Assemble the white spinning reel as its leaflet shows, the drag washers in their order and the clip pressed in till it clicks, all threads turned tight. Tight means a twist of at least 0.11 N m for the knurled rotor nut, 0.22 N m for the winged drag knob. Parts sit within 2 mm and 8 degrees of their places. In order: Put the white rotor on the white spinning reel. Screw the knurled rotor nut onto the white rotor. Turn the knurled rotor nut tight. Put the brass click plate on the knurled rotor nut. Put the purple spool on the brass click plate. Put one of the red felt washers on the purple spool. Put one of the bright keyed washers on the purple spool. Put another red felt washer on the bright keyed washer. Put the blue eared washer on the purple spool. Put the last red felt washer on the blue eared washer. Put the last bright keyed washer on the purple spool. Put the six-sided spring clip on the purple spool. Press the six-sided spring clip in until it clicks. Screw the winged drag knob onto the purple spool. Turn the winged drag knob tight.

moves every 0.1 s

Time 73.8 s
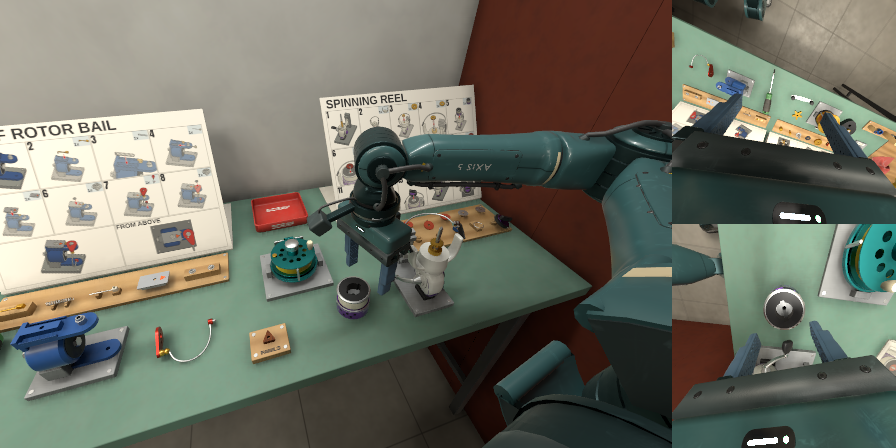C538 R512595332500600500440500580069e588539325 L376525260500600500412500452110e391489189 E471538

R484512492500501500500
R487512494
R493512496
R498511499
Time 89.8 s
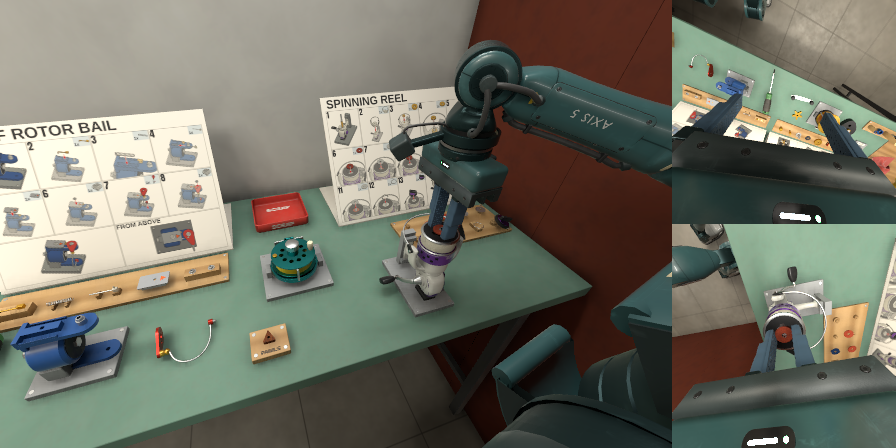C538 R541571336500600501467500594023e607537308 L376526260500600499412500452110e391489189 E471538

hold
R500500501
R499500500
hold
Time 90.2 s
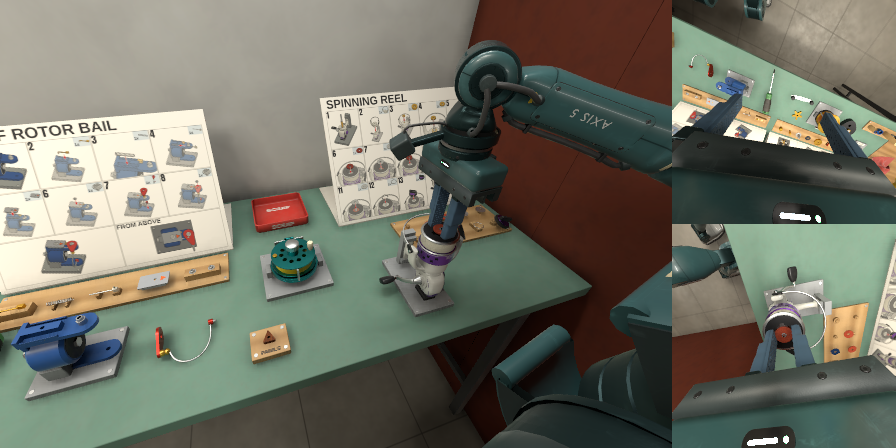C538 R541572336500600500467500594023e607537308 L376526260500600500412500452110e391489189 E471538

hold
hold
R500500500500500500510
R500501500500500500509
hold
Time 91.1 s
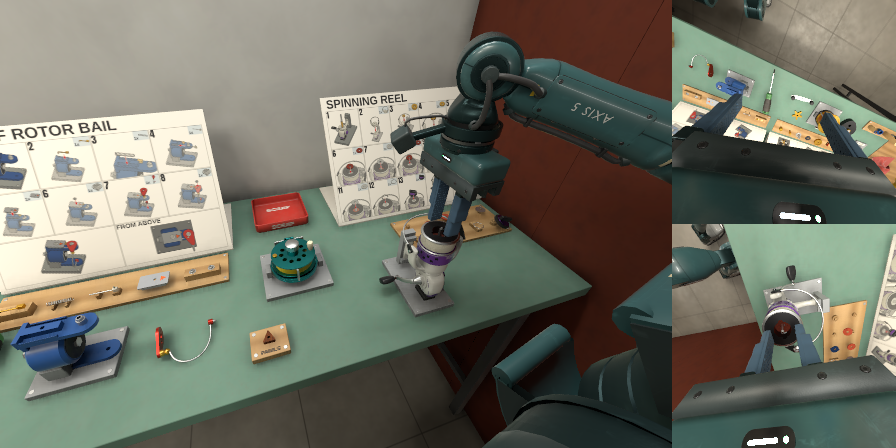C538 R541568337500600500469500595032e606537309 L376526260500600500412500452110e391489189 E471538

R521487531500513500500
R528500540500517500500
R528514540500518500500
R527523538501518500500
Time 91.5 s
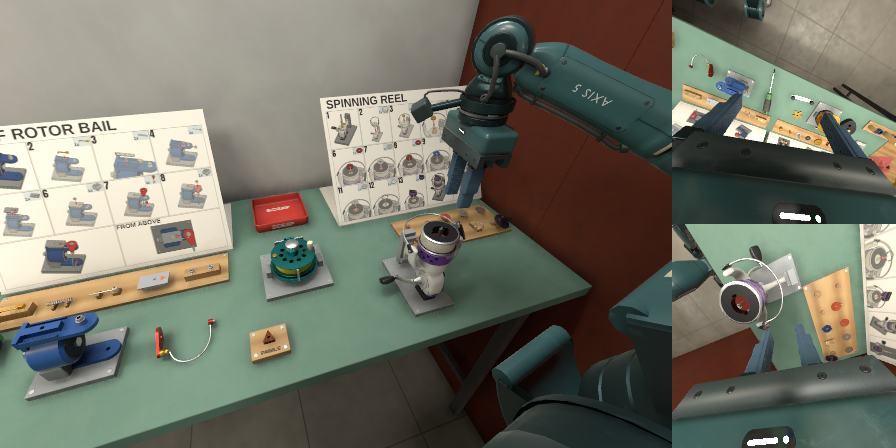C538 R552568352500600500491500600032e607537308 L376526260500600500412500452110e391489189 E471538

R526528538501518500500
R526531537500518500500
R526531537500517500500
R525530537501517500500e494499507 Le500500501
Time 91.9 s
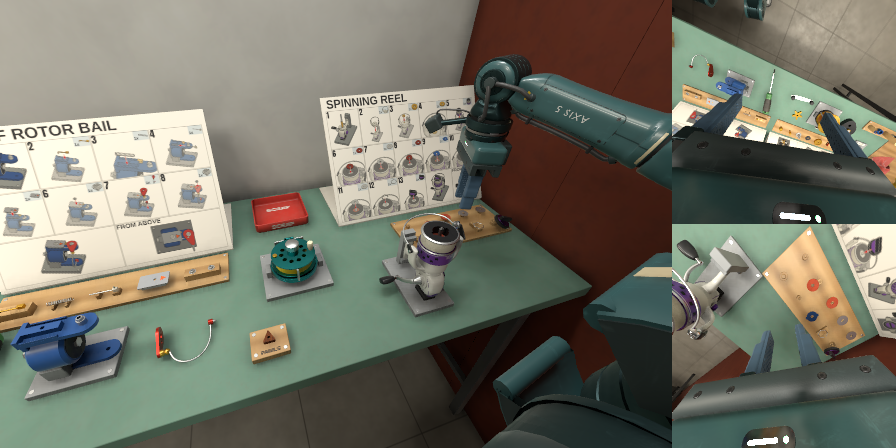C538 R564580368500600499518501598032e607539309 L376526260500600500412500452110e391489189 E471538

R525531537501518499500
R525530537501518499500
R526531537501517500500
R524528534501516500500
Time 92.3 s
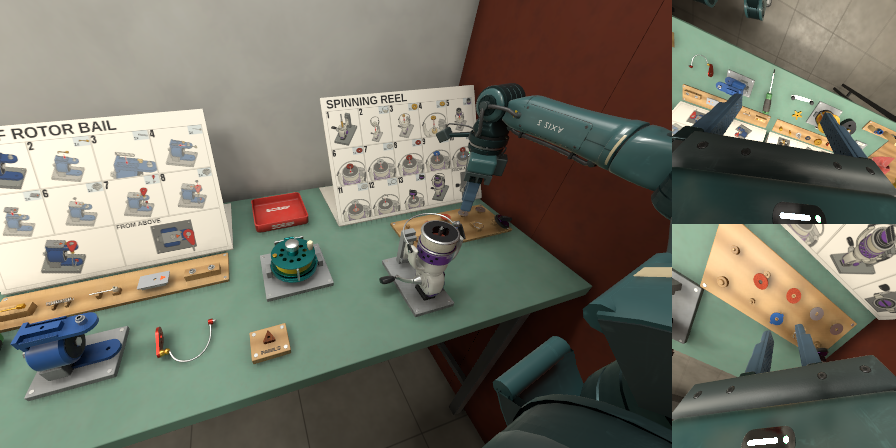C538 R576594384500600499544501590032e601540314 L376525260500600500412500452110e391489189 E471538

R519524529501513500500
R513517520501509499500
R507509511501505499500
R503504505501502500500
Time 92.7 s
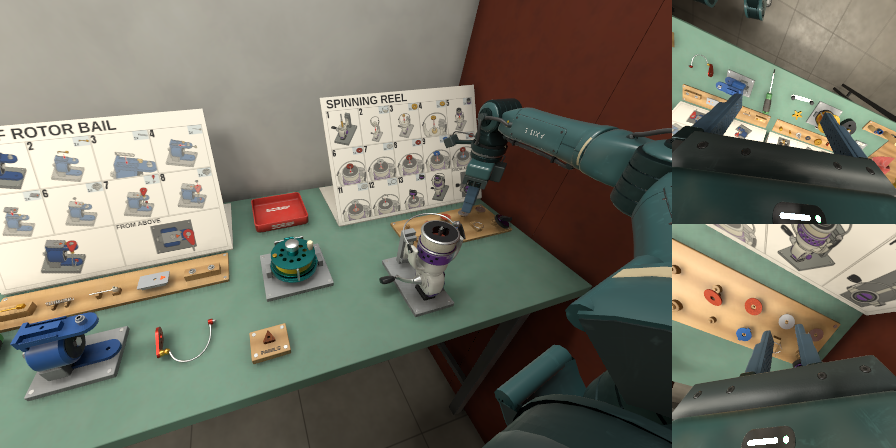C538 R582601393500600499557501582032e595541320 L376525260500600500412500452110e391489189 E471538

hold
hold
hold
hold
hold
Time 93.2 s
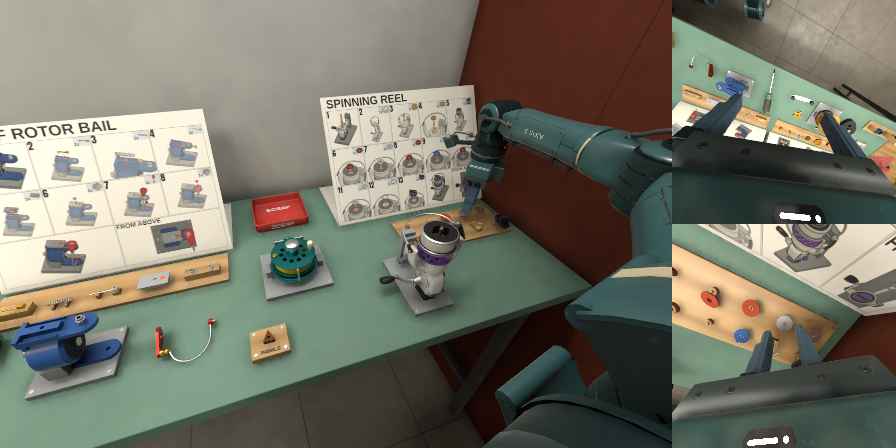C538 R582601394500600500557500582032e595541320 L376526260500600500412500452110e391489189 E471538

R498506502500499500500
R497512504500498500500
R497513503
R498511501500499500500
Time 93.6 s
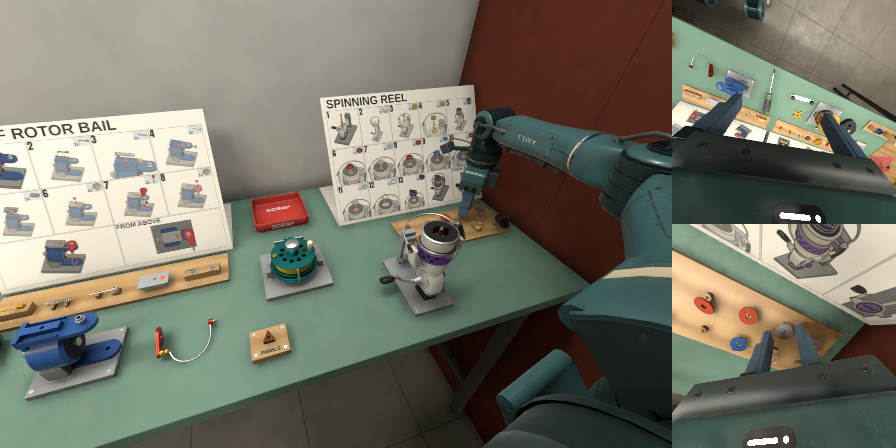C538 R581606395500600500555500583032e593543321 L376526260500600499412500452110e391489189 E471538

R499507500
hold
hold
R500499500500500500482
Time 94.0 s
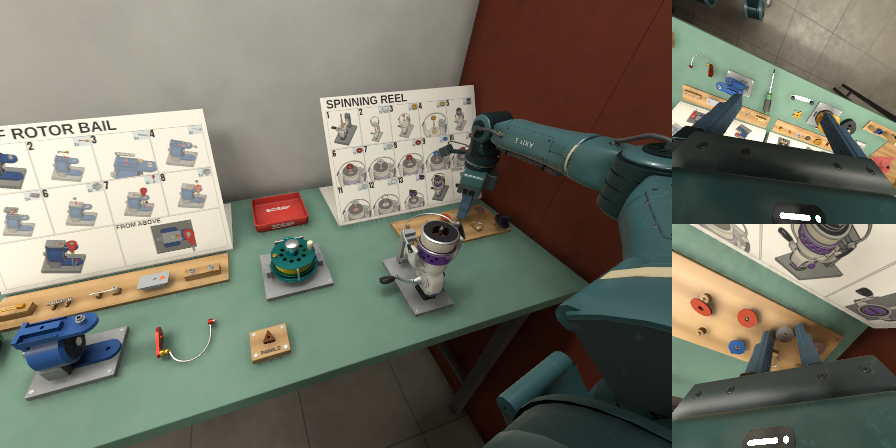C538 R581607395500600500555500584032e593543322 L376526260500600500412500452110e391489189 E471538

hold
hold
hold
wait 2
R498490497500498500500
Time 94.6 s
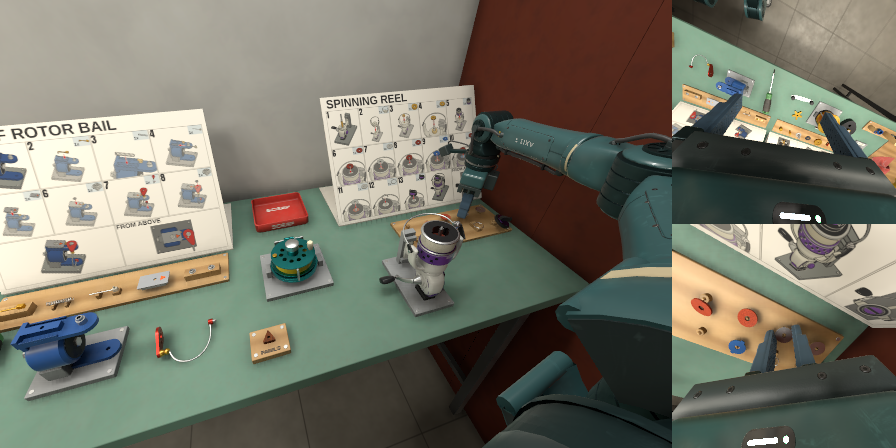C538 R581607395500600500555500584023e593543322 L376526260500600500412500452110e391489189 E471538

R494478491500494500500
R487471479500486500500
R480470469500479500500
R477469463500476500500
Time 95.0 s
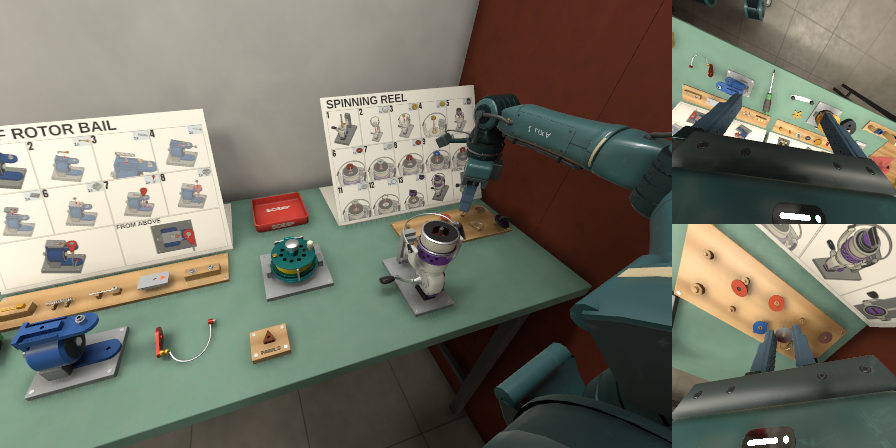C538 R576596387500600501537499593023e600540316 L376526260500600499412500452110e391489189 E471538

R476469462499475500500
R477470463499476500500
R477470464499476500500
R476469463499475500500
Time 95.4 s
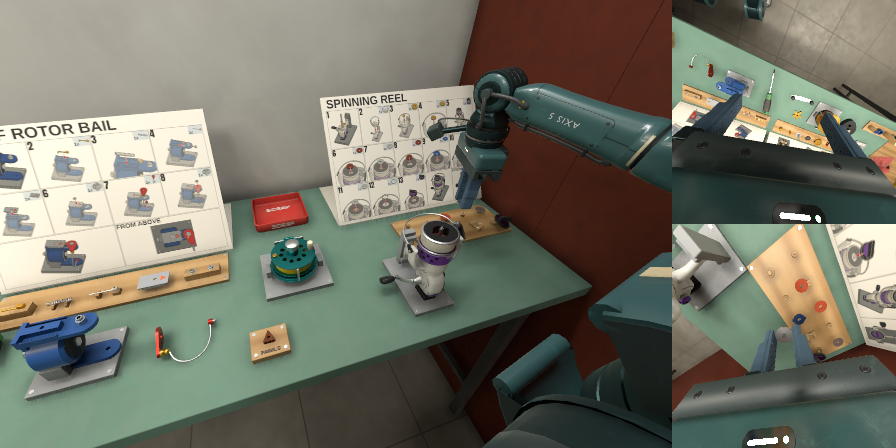C538 R565582370500600501501499600023e606539309 L376526260500600499412500452110e391489189 E471538

R476469463499475500500
R476470463499475500500
R475473462499475500500
R474481460498475500500
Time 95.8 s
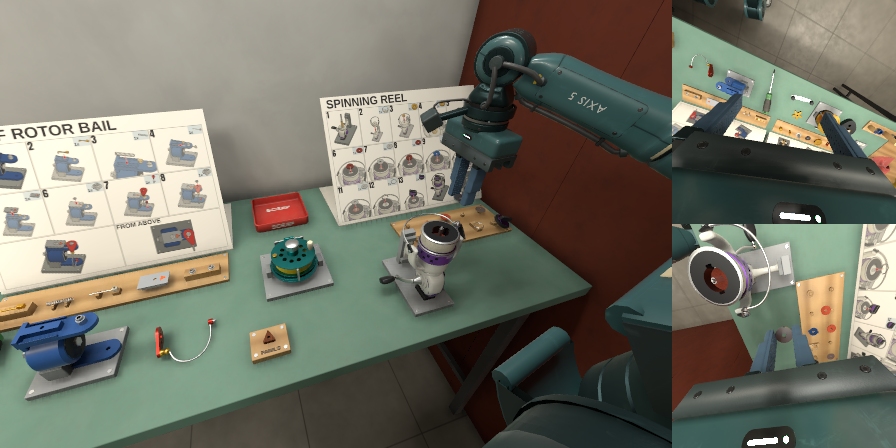C538 R554569354500600501463499593023e608538307 L376526260500600499412500452110e391489189 E471538

R473489459498475500500
R477496465499478500500
R483501473499484500500
R490503484499491500500
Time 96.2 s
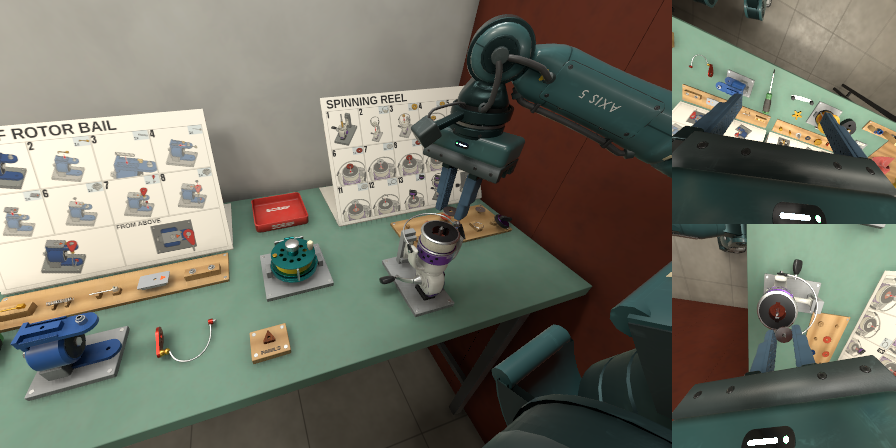C538 R544566339501600501436500577023e607537308 L376526260500600499412500452110e391489189 E471538

R495502494
hold
hold
hold
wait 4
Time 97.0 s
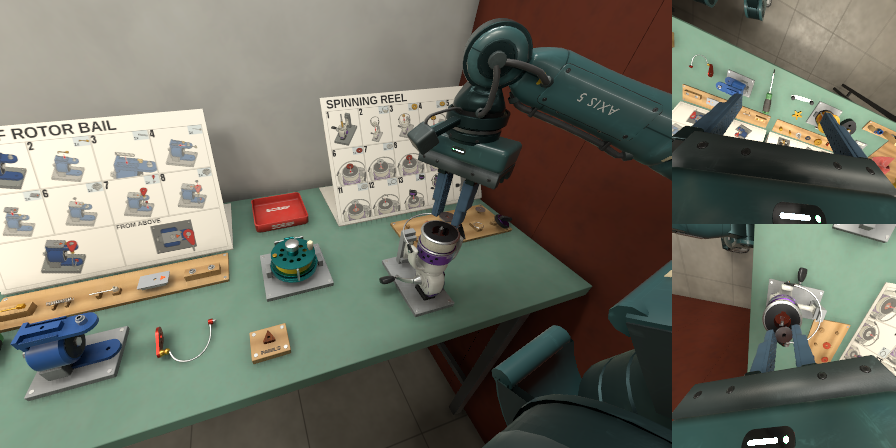C538 R543567338500600500434500575023e607537308 L376525260500600500412500452110e391489189 E471538

R496503497500503500500
R493507494500506500500e500497499
R495507495500505500500
R498505498
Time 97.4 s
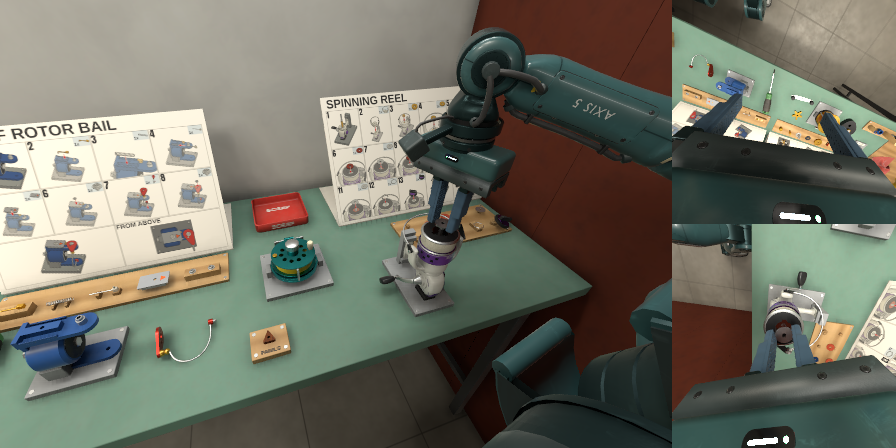C538 R541569336501600500439500579023e607536309 L376526260500600500412500452110e391489189 E471538

R500505500
R500504500
R500504500
R500504500
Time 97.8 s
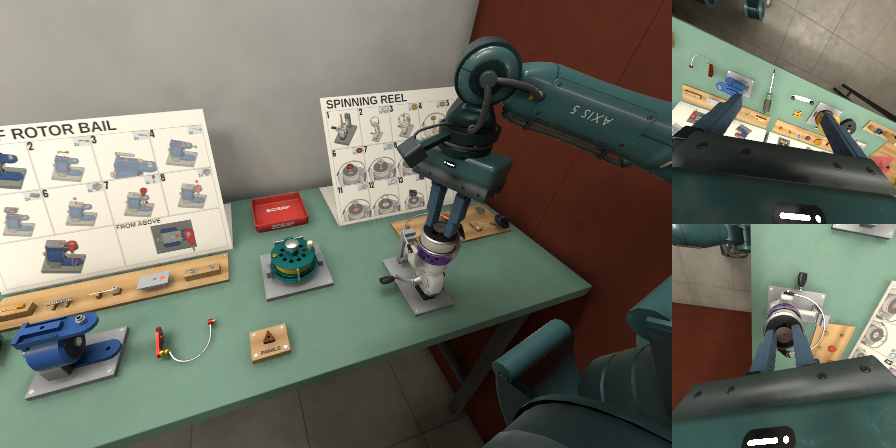C538 R541571336500600500439500579023e607537308 L376526260500600500412500452110e391489189 E471538

R500503500
hold
hold
hold
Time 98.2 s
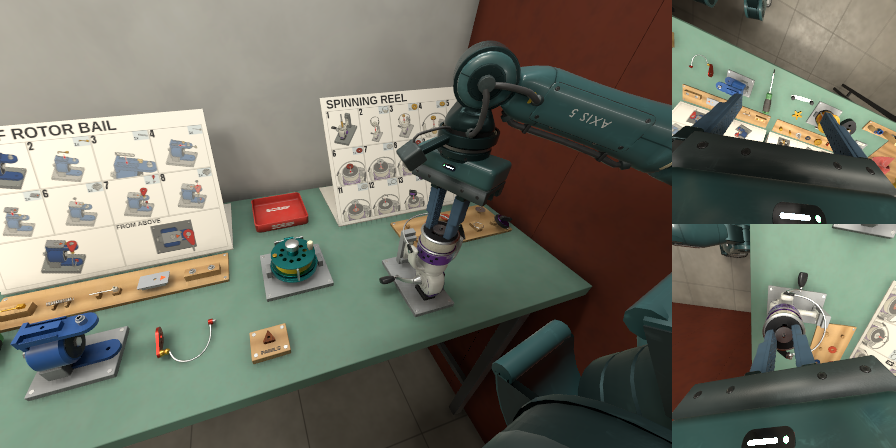C538 R541572336500600500439500579023e607537308 L376526260500600500412500452110e391489189 E471538

R500500500500500500510
R500500500500500500508
hold
hold
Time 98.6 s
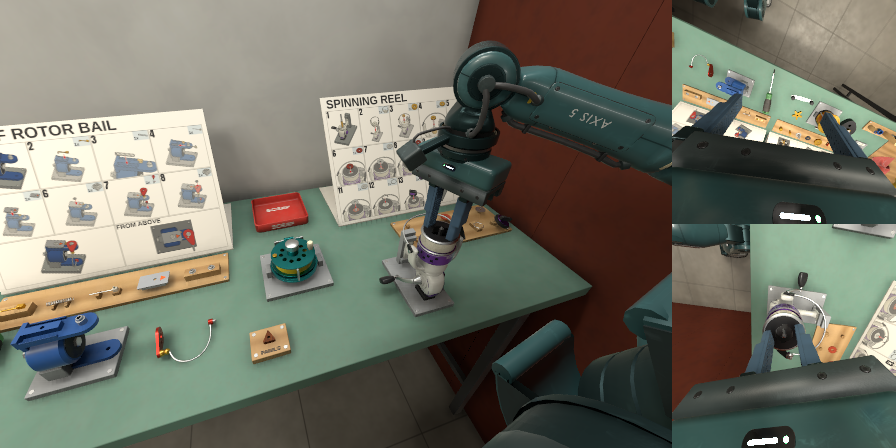C538 R541572336501600500439500579031e607537308 L376526260500600500412500452110e391489189 E471538

R501495502500502500500
R502485505501504501500
R506483517503514501500
R512491534505528502500
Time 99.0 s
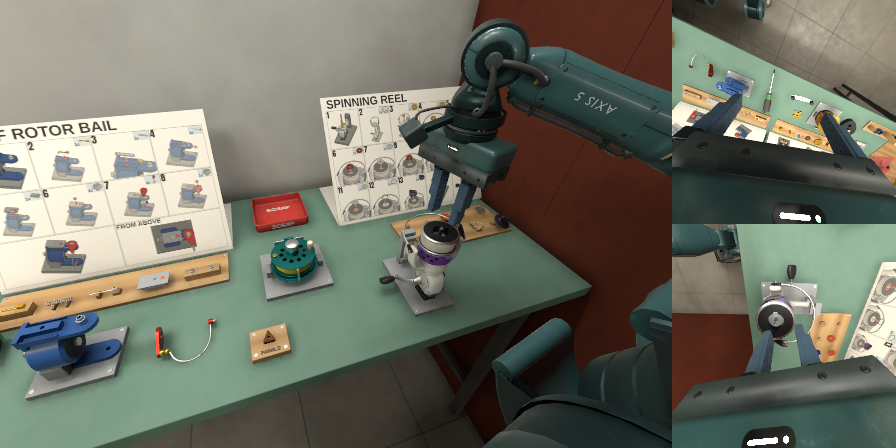C538 R543566342499600503453497588031e607536309 L376526260500600500412500452110e391489189 E471538

R515498545507537503500
R517500548508540504500
R516503547508540505500
R515508544508540507500
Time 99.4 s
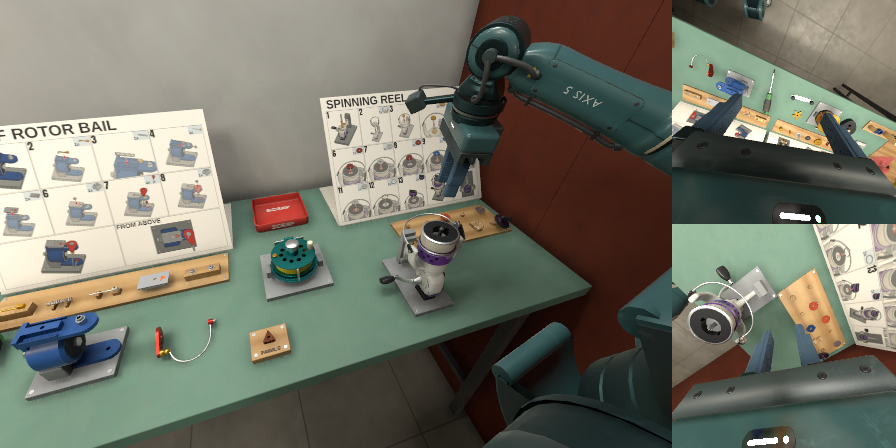C538 R550567362498599515512486598031e606537309 L376526260500600500412500452110e391489189 E471538

R513515537508540508500
R511523531508539509500
R508532525507539510500
R506540519507539512500
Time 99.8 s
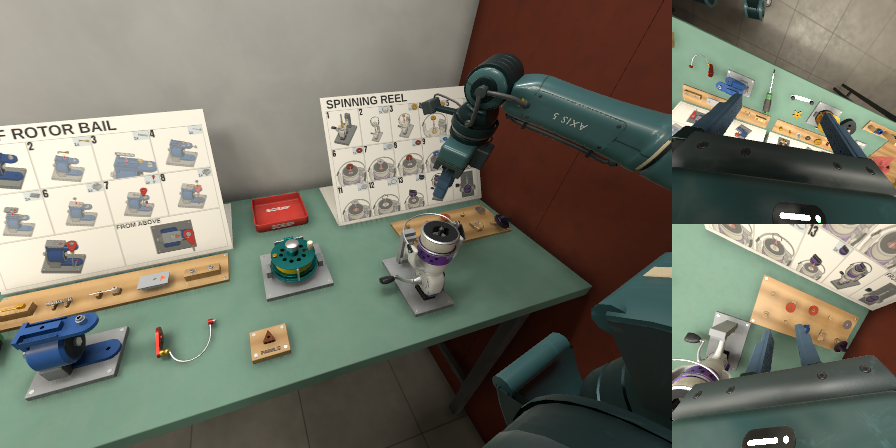C538 R555579375497596527567482572031e607539308 L376526260500600500412500452110e391489189 E471538

R505546516507539513500
R504548514507539514500
R503543511506534514500
R502534508505526512500
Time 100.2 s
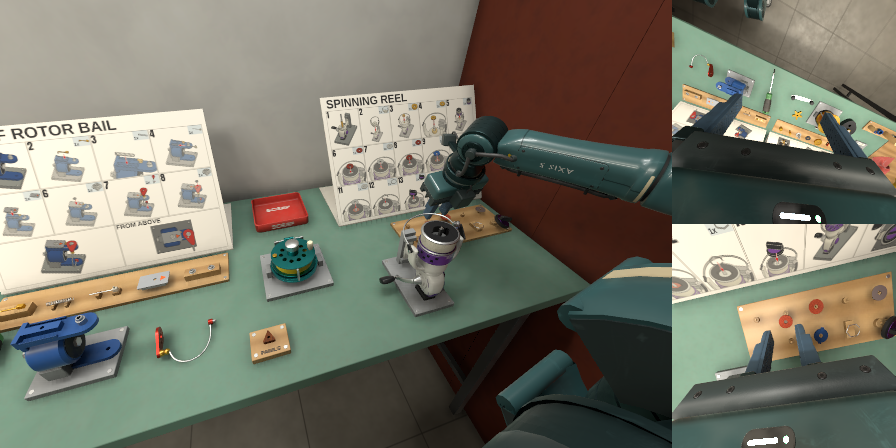C538 R557598381496592538597494525031e610542305 L376526260500600500412500452110e391489189 E471538

R501523505503517508500
R500512502502509504500
R500505501501504502500
hold
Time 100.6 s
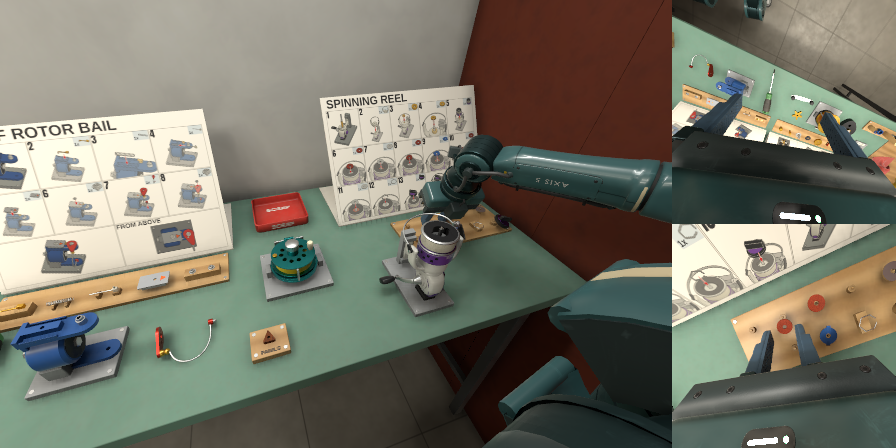C538 R557602382495591541599500512031e610542305 L376526260500600500412500452110e391489189 E471538

hold
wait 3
R499504505497500500500
R498508510495500500500
R498511509496500500500e492499511
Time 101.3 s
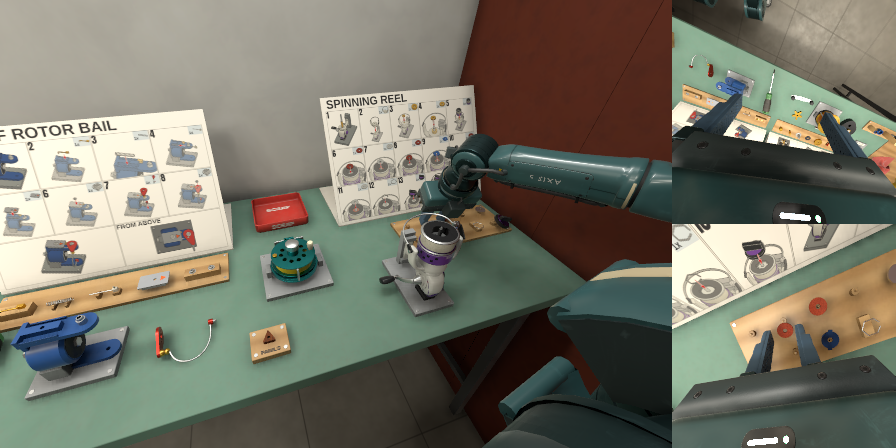C538 R557604384495593538599501512031e608543307 L376526260500600500412500452110e391489189 E471538

R500510505e496499506
R500505502e499500502
Re500500501
hold
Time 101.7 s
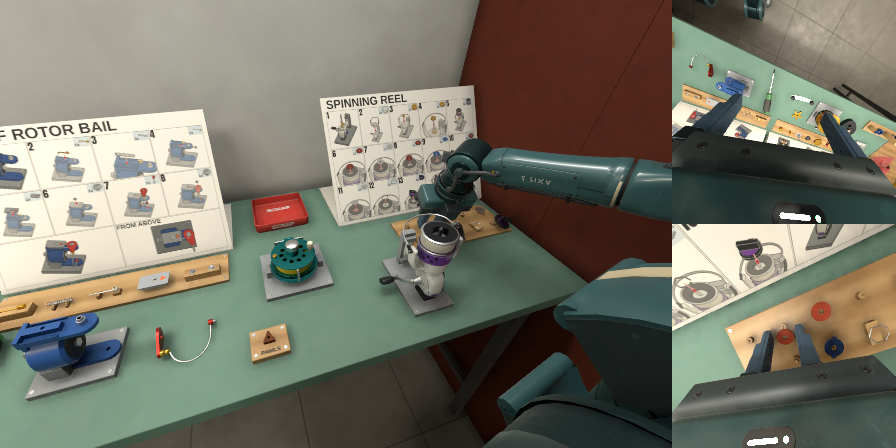C538 R557607385495593536599501512031e606543309 L376526260500600500412500452110e391489189 E471538

hold
hold
R500500500500500500483
hold
hold
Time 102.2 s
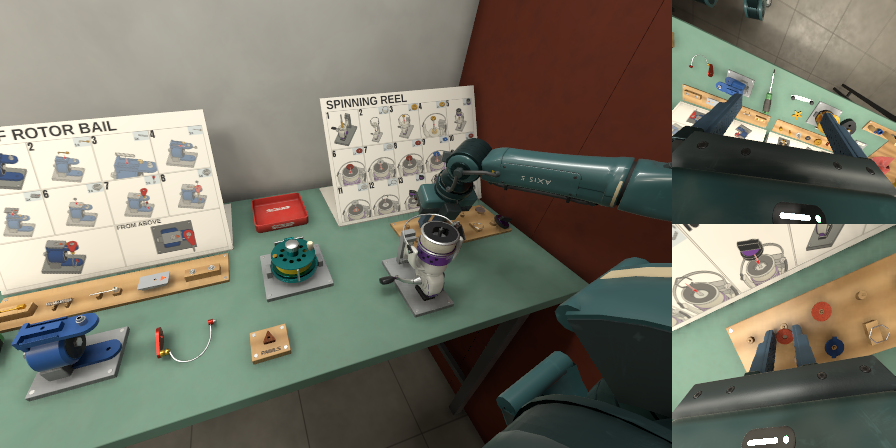C538 R556607385495593536599501512023e606543309 L376526260500600500412500452110e391489189 E471538

hold
hold
hold
R500489498499500500500
R498476493498500500500
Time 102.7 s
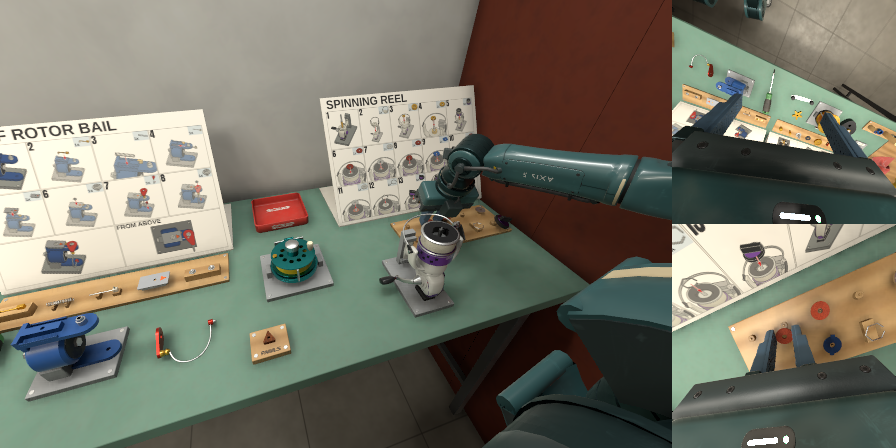C538 R556604384495593535599501512023e607542308 L376526260500600499412500452110e391489189 E471538

R495466482496500499500
R492461472493500498500
R491459468492500498500
R491459467491500499500
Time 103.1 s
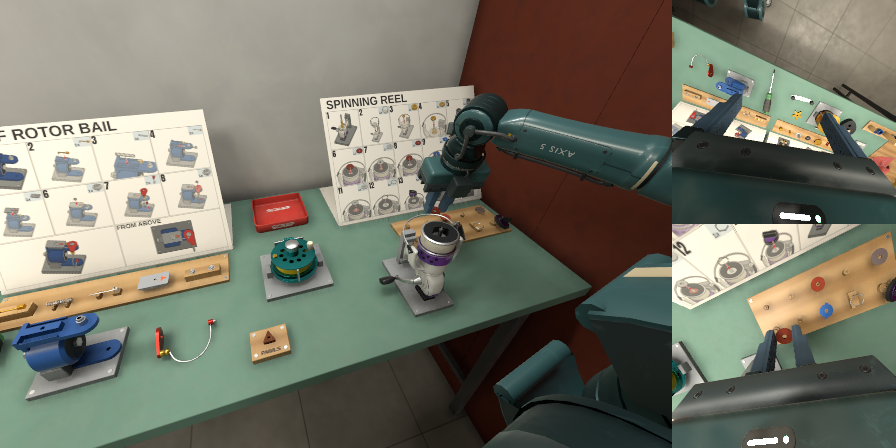C538 R553587372497596527599500512023e608540306 L376526260500600499412500452110e391489189 E471538

R491459467491500499500
R490460466491500498500
R489464462491500498500
R488470458491500498500
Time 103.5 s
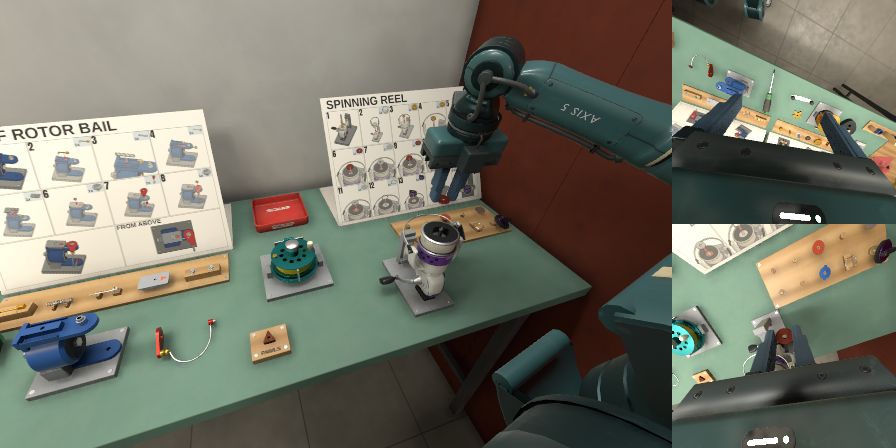C538 R548570357498599514599500512023e607538307 L376526260500600499412500452110e391489189 E471538

R487481453490500498500
R486491451490500499500
R488498459492500499500
R491502470494500499500
